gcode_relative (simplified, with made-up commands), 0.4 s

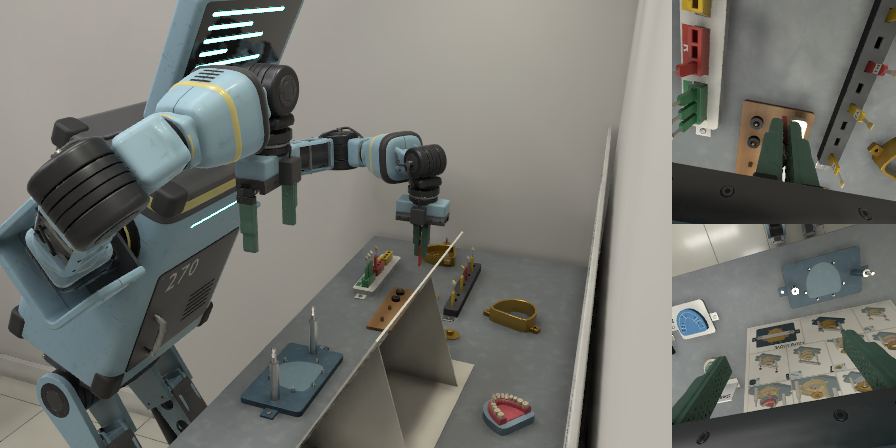R 340 -135 334, 0 0 -100, 0 100 0, 110. L 421 416 105, 0 1 -100, 100 1 0, 5. Base. Camera 795 -964 693, -36 86 -35, 92 39 0

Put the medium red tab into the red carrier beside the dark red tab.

T2 G91 G1 X-81.6 Y33.6 Z-2.6 A0.1 B-0.3 C0.5 S0.0
